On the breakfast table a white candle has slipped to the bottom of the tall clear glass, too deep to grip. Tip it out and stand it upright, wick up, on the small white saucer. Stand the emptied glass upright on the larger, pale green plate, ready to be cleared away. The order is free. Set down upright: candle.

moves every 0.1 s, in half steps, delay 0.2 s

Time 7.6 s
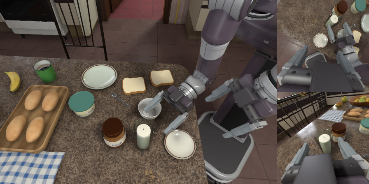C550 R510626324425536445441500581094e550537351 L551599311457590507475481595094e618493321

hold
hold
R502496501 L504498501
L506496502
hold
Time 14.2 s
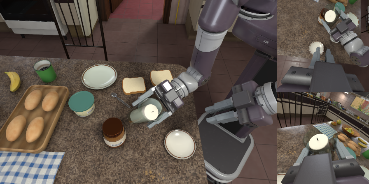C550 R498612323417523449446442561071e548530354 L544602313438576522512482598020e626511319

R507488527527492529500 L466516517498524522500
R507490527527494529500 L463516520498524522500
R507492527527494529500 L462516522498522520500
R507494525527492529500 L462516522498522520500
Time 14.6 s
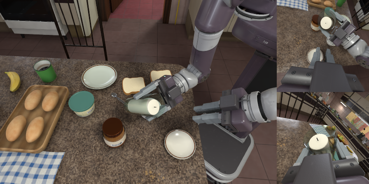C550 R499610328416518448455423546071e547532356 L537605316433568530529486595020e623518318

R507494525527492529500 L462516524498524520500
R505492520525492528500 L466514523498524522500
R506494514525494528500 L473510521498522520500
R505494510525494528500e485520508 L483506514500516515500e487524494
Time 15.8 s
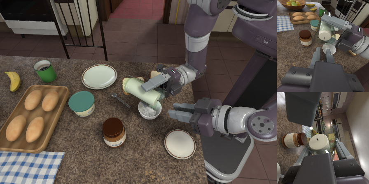C550 R500606335417498444504400498071e542539363 L524611324429550550557500582020e614537315

R507478498510500517500
R507478498510500515500e508494502
R507480498512500516500e508494507
R507480498512500516500e507496506
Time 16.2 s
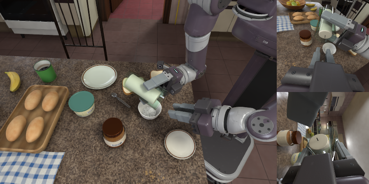C550 R501602335418493444515402489071e542539362 L524611324429550550557500582020e614537315

R507480496510500517500e507498504
R507484496508500515500
R507488498505500510500
R504494499499498502500
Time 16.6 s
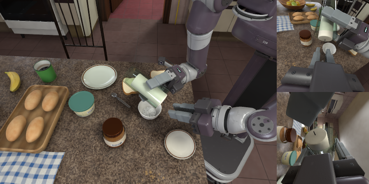C550 R502599335419489443526405481071e544538363 L524611324429550550557500582020e614537315

R502502501495498494500
R499508504491500487500
R499512504489500482500
R499518504486500477500
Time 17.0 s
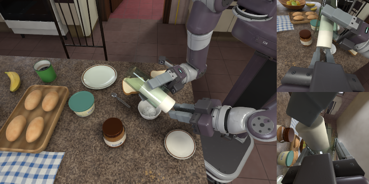C550 R502598334419487442528406481071e544538364 L524611324429550550557500582020e614537315

R499522504483500474500
R499522504482500476500
R499518502483500478500
R502512501489500482500
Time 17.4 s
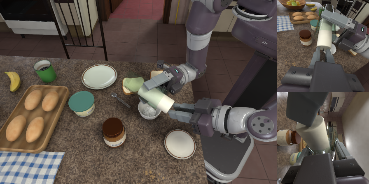C550 R500604335417495444510401493071e543539364 L524611324429550550557500582020e614537315

R504508501491500487500 L504498501500500500540
L504498501500500500540
L504498501500500500540
L504498501500500500515
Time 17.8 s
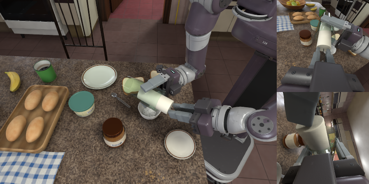C550 R500607335417501444499400501071e543539364 L524611324429550550557500582037e614537315

hold
hold
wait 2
L494496507
L485496514
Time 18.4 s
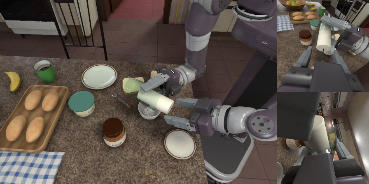C550 R500607335417501444499400501071e543539364 L524611324429550550557500582068e614537315

L480496519
L478496519498500501500
L481494515
L488496511500500500460
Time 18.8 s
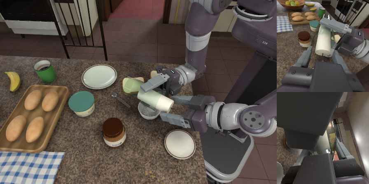C550 R500607335417501444499400501071e543539364 L520611327429550550557500582068e612538316

L496496505500500500460
L504498501500500500460
L506498500500500500490
L504498499500500500490
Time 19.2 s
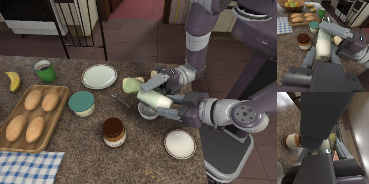C550 R500607335417501444499400501071e543539364 L517611329429550549557501582048e610539317

L504498499500500500490
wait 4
R488496511 L517498490
R473496521 L533496478
R460496530498500499500 L546496472
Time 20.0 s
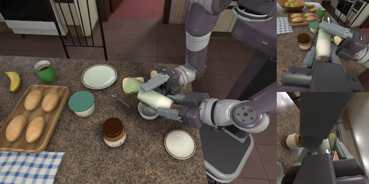C550 R499607336417500444499400501071e542539365 L518611328429550549557500582048e611538317

R456496535497502497500 L548496470496504499500
R457496540490506493500 L541498474487510496500
R461496541482510489500 L530500482479516494500
R461498547477512485500 L523500486473518494500
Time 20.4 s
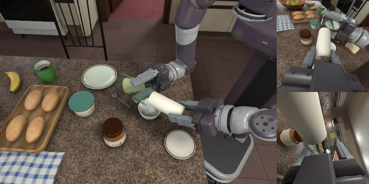C550 R490607343417500445496400505071e537538374 L527611322432554549560503580048e616535314

R460498553476512483500e498496541 L520500489469518493500
R456498558476512483500e497498547 L519500493469520493500
R454498564475512484500e490500547 L516498494469520493500
R451502567475512484500 L512500493469520493500
